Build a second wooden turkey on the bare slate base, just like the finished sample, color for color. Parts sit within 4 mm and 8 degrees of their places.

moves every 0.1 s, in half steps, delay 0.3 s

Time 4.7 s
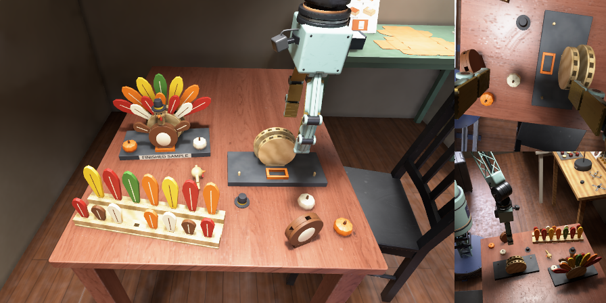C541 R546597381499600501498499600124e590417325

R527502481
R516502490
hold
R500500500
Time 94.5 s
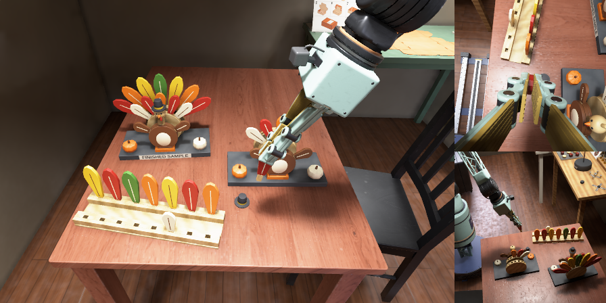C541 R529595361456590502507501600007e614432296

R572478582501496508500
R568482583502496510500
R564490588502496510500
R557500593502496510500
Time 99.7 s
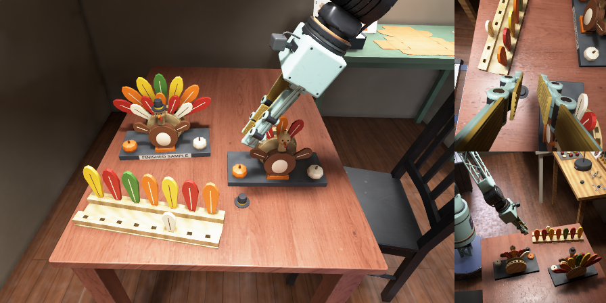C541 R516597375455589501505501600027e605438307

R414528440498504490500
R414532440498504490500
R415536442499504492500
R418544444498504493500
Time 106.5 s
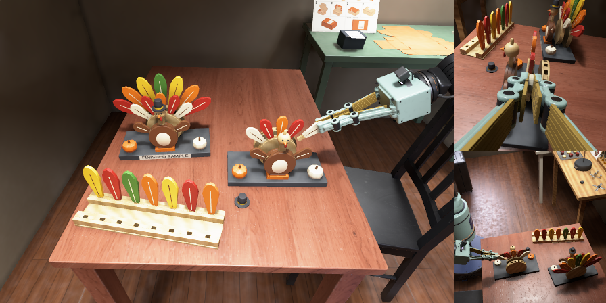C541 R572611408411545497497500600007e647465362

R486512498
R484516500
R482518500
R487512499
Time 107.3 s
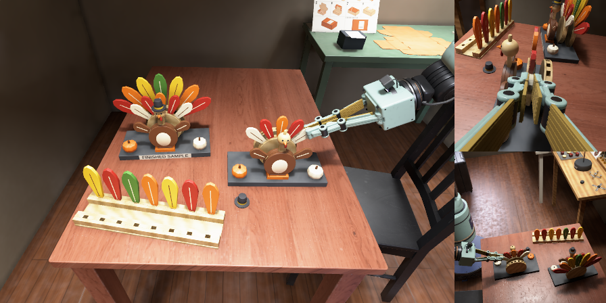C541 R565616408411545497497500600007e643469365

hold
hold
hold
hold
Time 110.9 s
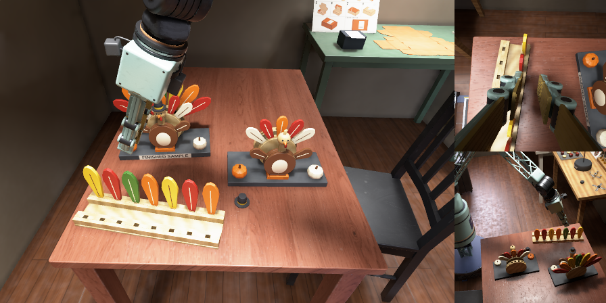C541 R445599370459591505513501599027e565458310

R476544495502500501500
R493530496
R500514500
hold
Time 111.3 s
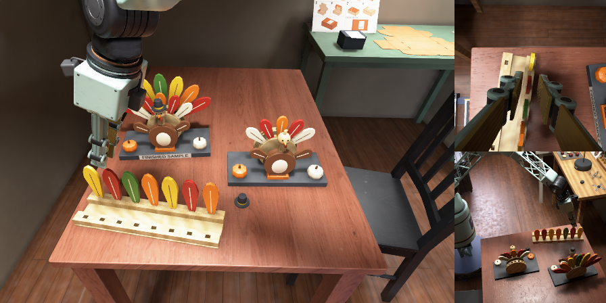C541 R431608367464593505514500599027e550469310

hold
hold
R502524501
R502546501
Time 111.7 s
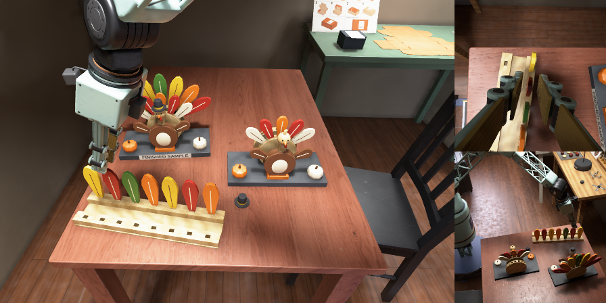C541 R431611367463593505514500599027e548471311

R502556501
R500542500
R500520500
hold
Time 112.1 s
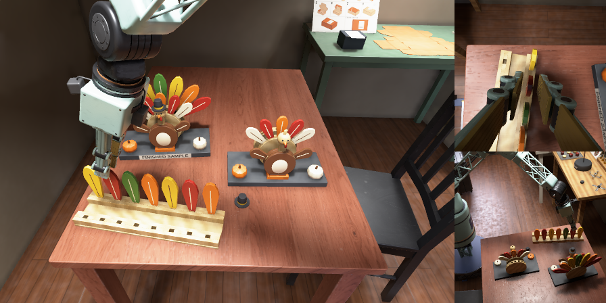C541 R431617367463593505514500599027e547472312

hold
R500500500500502500473
R500502500
R500500500500500500500
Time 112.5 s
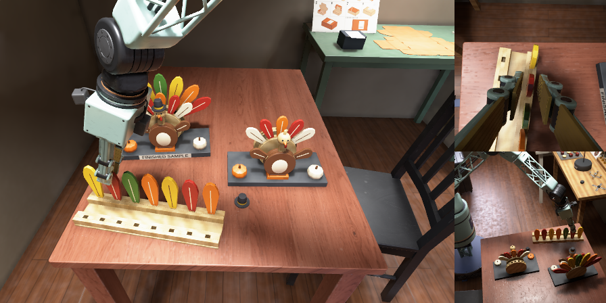C541 R431621367463593505514500599027e545475313

hold
R500500500
hold
R500496500
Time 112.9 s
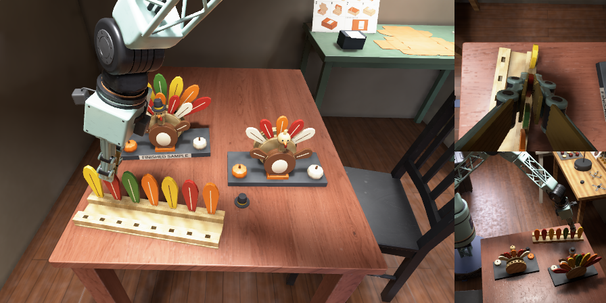C541 R431621367463593505514500599008e545475313

R500472500
R505444504500500497500
R523432520499498489500
R542440543499496480500
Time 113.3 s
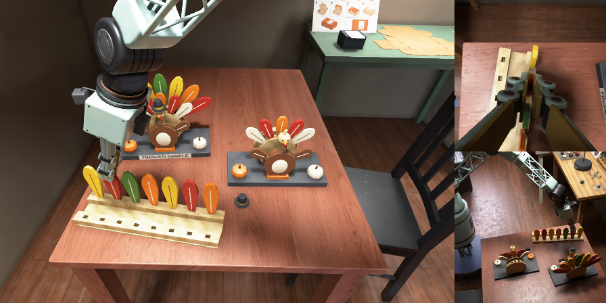C541 R431620367463593505514500599007e545474313

R562460563497496470500
R574474576496496462500
R577488576497494458500
R576494574499494456500
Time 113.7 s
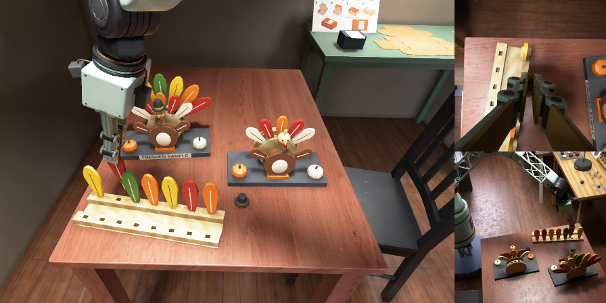C541 R437608372471595505512499599007e549471312

R573496569500496455500
R572498566500496455500
R572502563500494455500
R573502562500494455500
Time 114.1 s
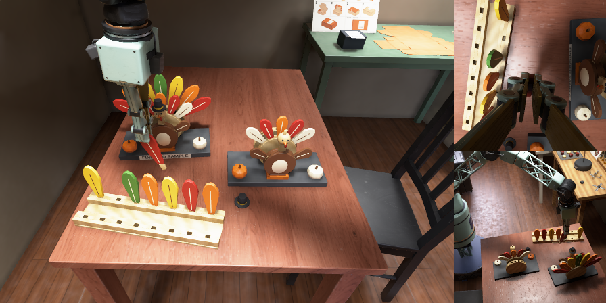C541 R452604387496600501508499600007e547478321

R576506562500494455500
R579510561500494452500
R586514560498494453500
R589518557500494455500
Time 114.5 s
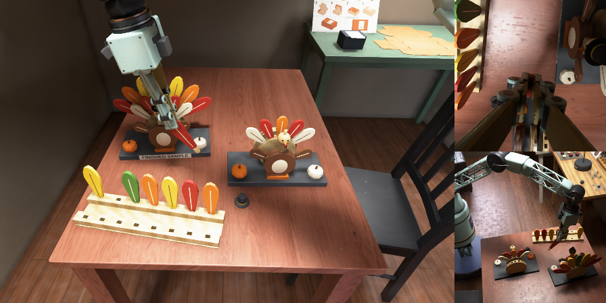C541 R467604400524597500504499600007e540493330

R588522545500494460500
R576526532501494469500
R559524517501496477500
R542520507502498486500
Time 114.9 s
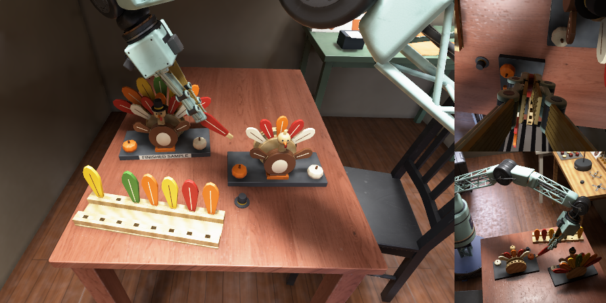C541 R485606412550587500500500600007e534509339

R521512503
R507506501
hold
hold
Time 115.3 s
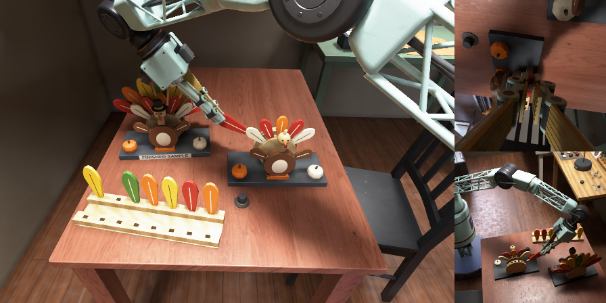C541 R496611415561579502498500600007e534514342

R508506499
R517512499498500499500
R517516499
R513514501
R513510501
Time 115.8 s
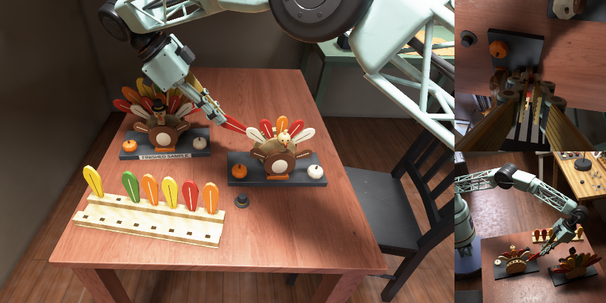C541 R497611415561579502497500600007e534514342

R516510500
R521512500
R521512500
R516508500
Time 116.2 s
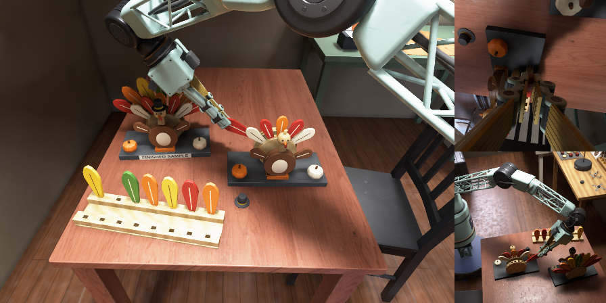C541 R500614415562578502497500600007e535513343

hold
hold
R503502500500500500517
hold
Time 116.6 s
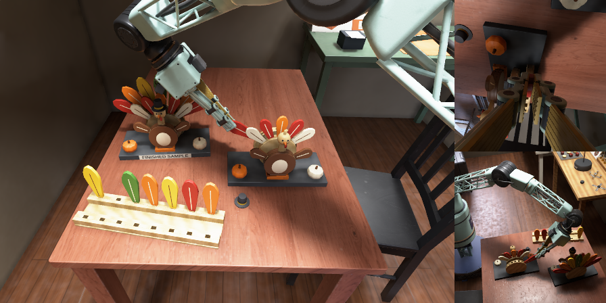C541 R503616415562579502497500600007e537510343

hold
hold
hold
hold
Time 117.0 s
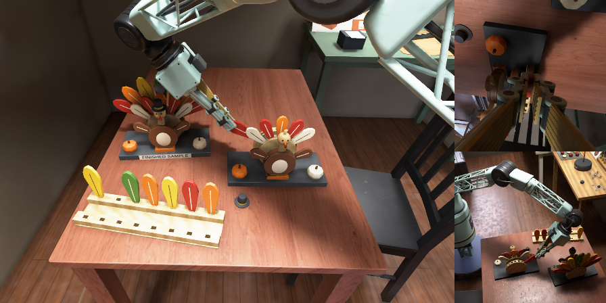C541 R503616415561579502497500600009e537509343

R496498499
R472486499
R445470497
R422460485501502511500
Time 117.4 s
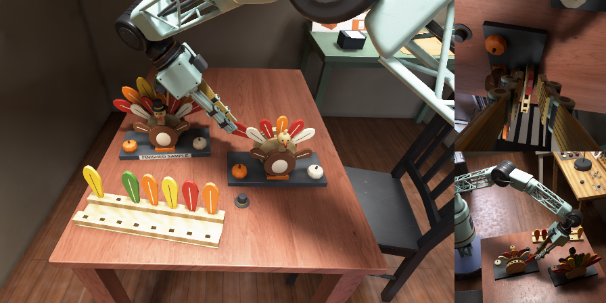C541 R504616415561579502497500600024e537509343

R416458472501504523503
R419460453502506531500
R422474437501506538500
R434478426503506542500
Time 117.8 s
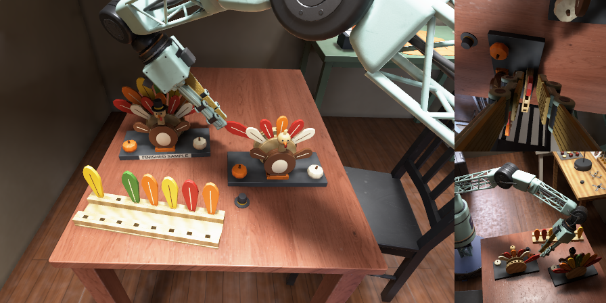C541 R494611414559581501498500600024e534513342

R444482424503508545500
R448488423500508545500
R451490422499508547500
R454492419499508547500
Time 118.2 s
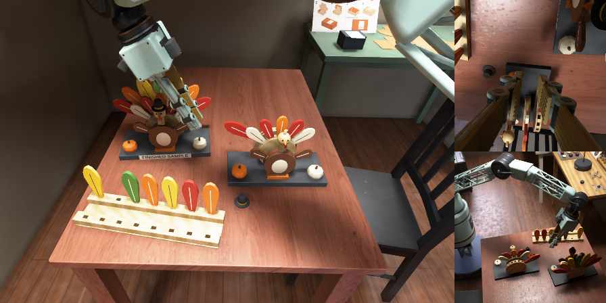C541 R478605403540592502502498600027e537499333

R458494418500508545500
R456498414500506545500
R457504412500506545500
R462512416500506540500
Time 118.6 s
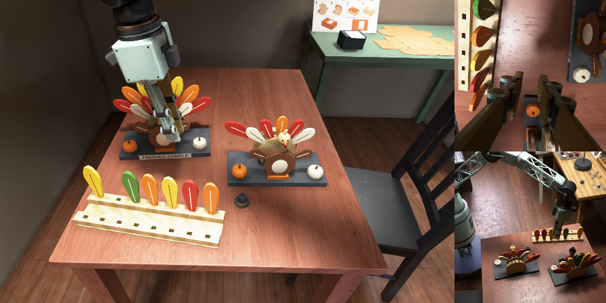C541 R468604387512599502508497600027e548478322

R467522428499504531500
R479530455497502521500
R492530479497502513500
R500522494
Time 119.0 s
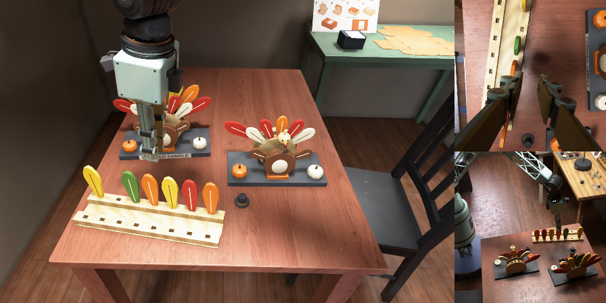C541 R459605369484599504513498599027e558463310

hold
hold
hold
R498524499
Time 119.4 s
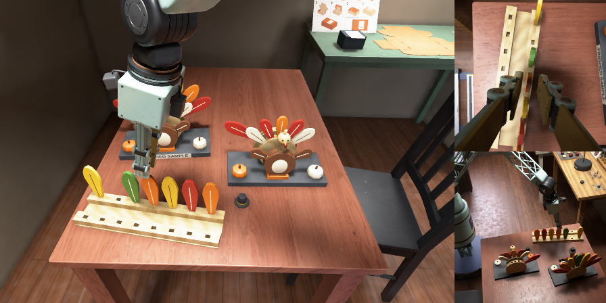C541 R456611363475597504514499599027e559461308

R498544499
R498554499
R500538500
R500520500
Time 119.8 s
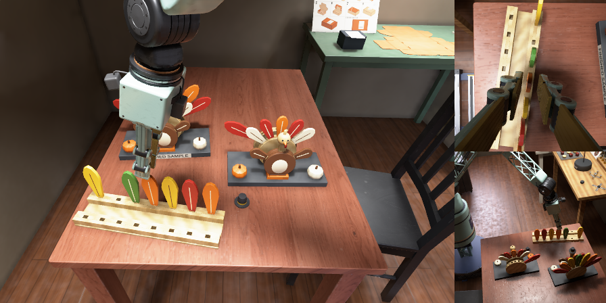C541 R456612363474597504514500599027e558461309

hold
hold
R501500498500500500473
hold
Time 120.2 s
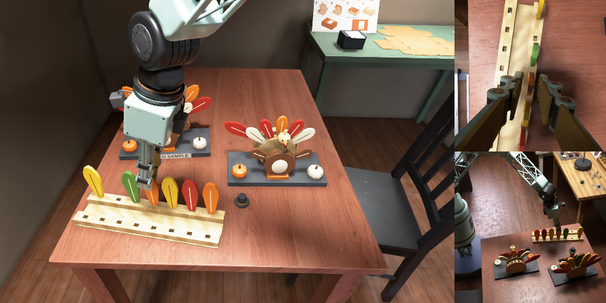C541 R456621363474597503514500599027e555465311

R500500500
hold
hold
hold
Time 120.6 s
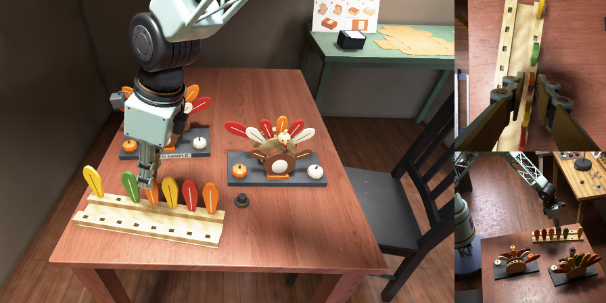C541 R456621363474597503514500599014e555465311

R500496500
R500472500
R503446503
R511426518499498492500
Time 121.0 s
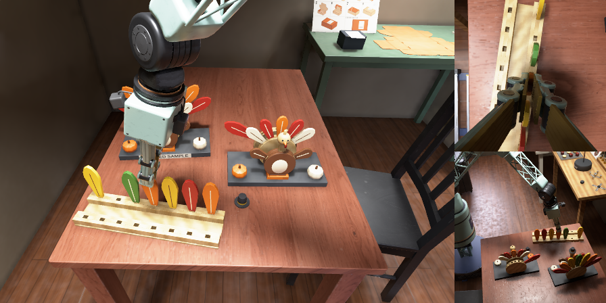C541 R456621363474597503514500599007e555465311

R522424535499496483500
R535430557498494472500
R545438574498492466500
R549446580497492460500
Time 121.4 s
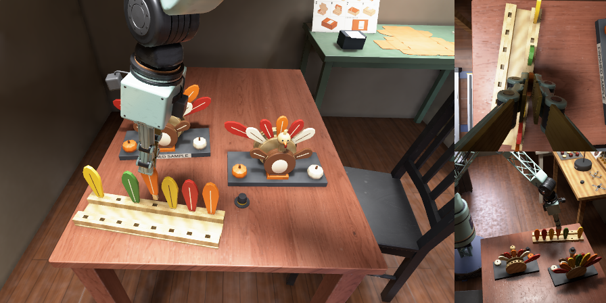C541 R458609365477597504513500599007e559461309

R552450580499492459500
R553456579499492459500
R555462580500492457500
R559468581500492457500
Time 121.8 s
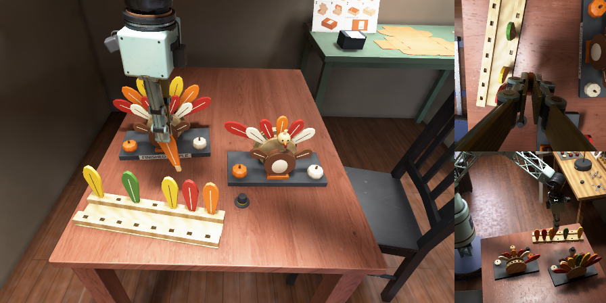C541 R467596379499600500507500600007e558465315

R565474584500492457500
R575484584499492462500
R580494578501494466500
R585512570501496477500
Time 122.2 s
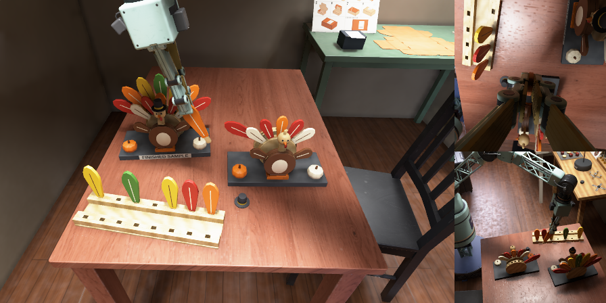C541 R479588396524597500501500600007e550477325

R585528558
R575544539
R560546523
R542540510
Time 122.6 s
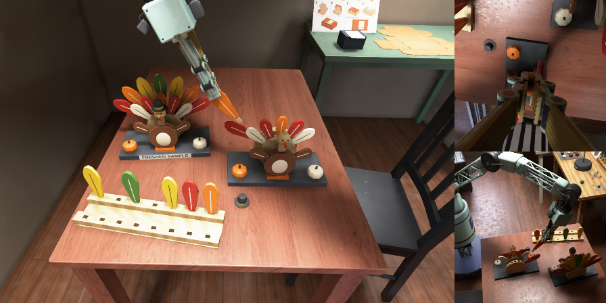C541 R495588411541591500498501600007e548488335

R530530505
R516516500
hold
hold
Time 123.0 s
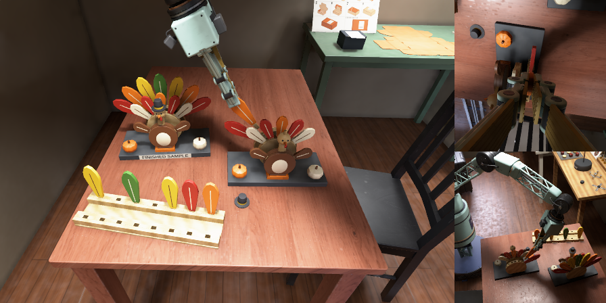C541 R506596415542591500498501600007e553485338

hold
R506506500
R511514502
R511518502
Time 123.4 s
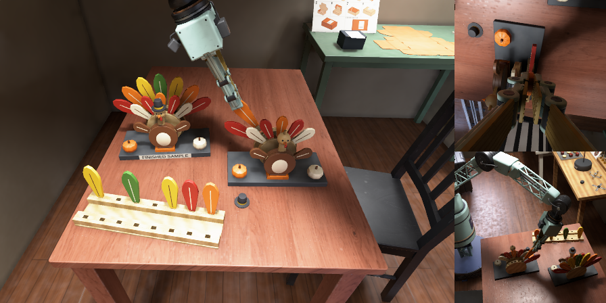C541 R508598415542591501498500600007e554484338

R507516501
R508514499
R513514501
R516518500
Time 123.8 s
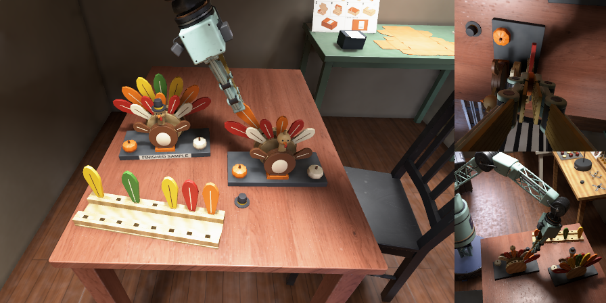C541 R510600416542591500498500600007e555484339

R516518500
R511514499
hold
hold
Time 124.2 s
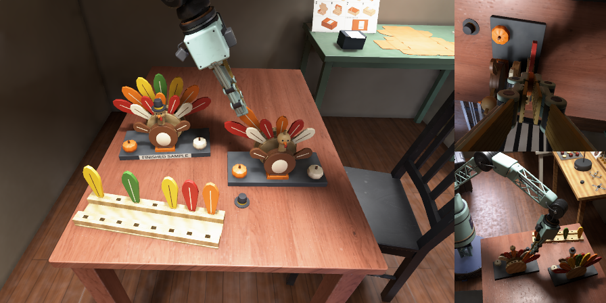C541 R512604416542591501498500600007e556484339

R500502500500500500517
hold
hold
hold
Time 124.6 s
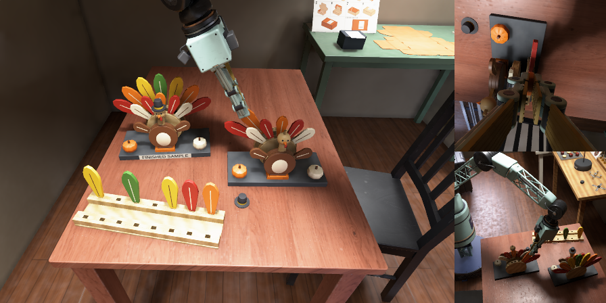C541 R513605416542591501497500600007e556483339

hold
hold
R497496500
R482476500
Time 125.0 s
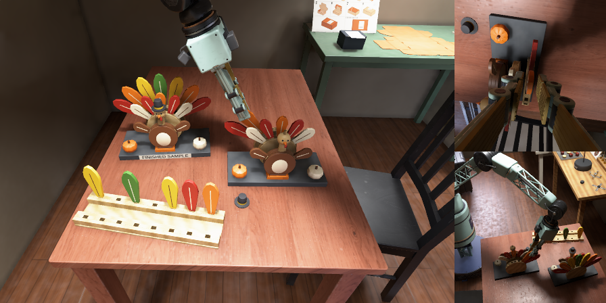C541 R513605416542591501498500600024e556483339

R460454497
R434442490500500506500
R416448480501502511503
R403462465502504515500
R395480456501504520500
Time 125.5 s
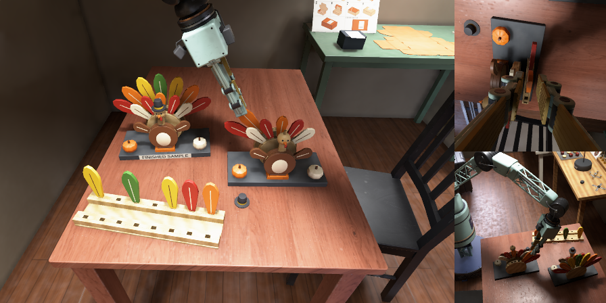C541 R509600416542591501498500600024e555484339

R393494449500504521500
R395500447500506524500
R393508443500506527500
R396510443501506530500
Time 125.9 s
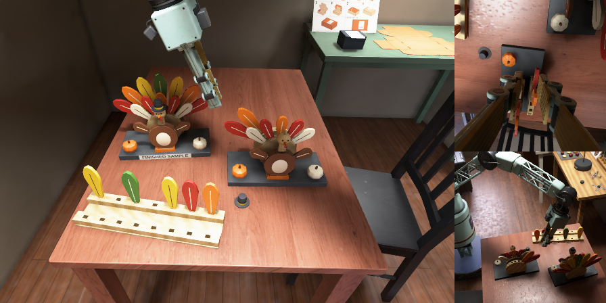C541 R490592409533594501500499600027e550485334

R397512442502506531500
R397514442501506533500
R395518440501506533500
R397522442499506531500
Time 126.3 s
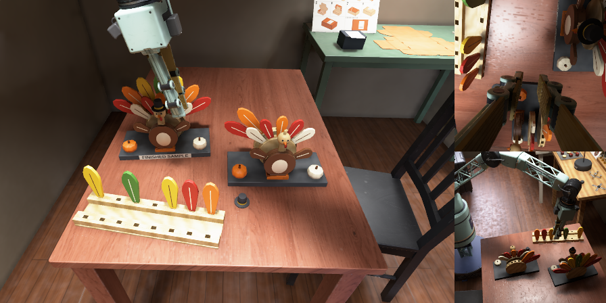C541 R469593398518598501504498600027e546484328

R398524440501506530500
R400524441501506530500
R400528441502506528500
R404530445500504527500
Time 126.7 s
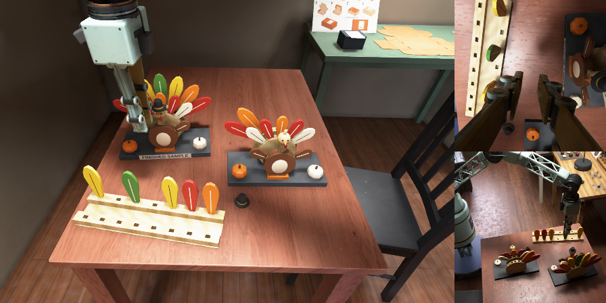C541 R448597386499600502508498600027e543482321

R416536450501504523500
R434538460500502518500
R457538473499502513500
R481536489
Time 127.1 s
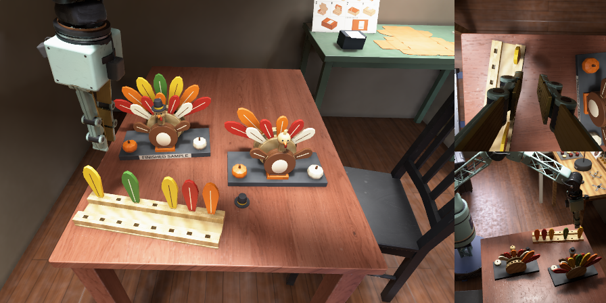C541 R428602374483599503513499599027e539483315

R494520495499500507500
R498506499
R500498500500500503500
hold
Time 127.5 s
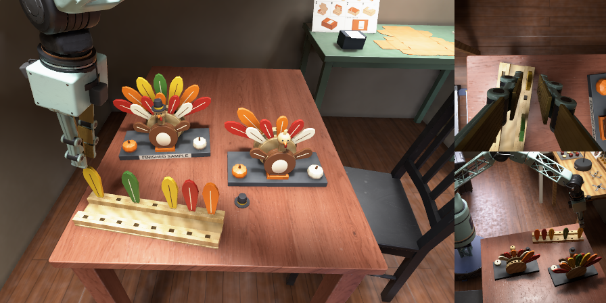C541 R418610369477597504514500599027e535486313

hold
R502524501
R502546501
R500556500
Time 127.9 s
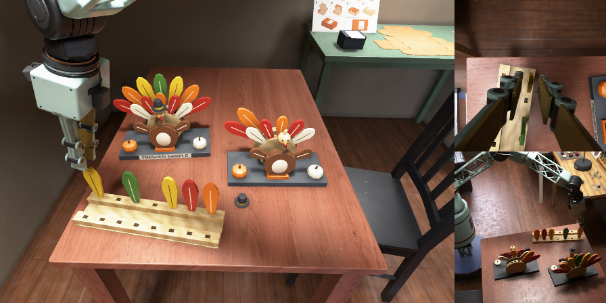C541 R418611369474597504514500599027e535485313

R500540500
R500522500
hold
hold
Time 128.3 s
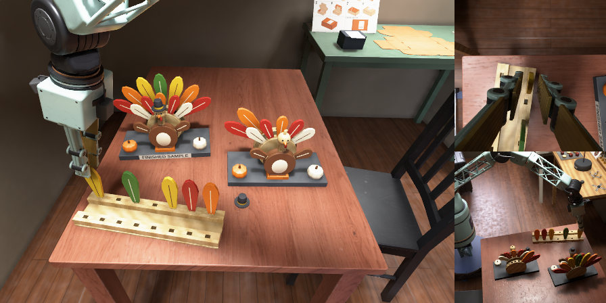C541 R418618369475597503514500599027e534488314

R500498500500500500473
hold
hold
hold
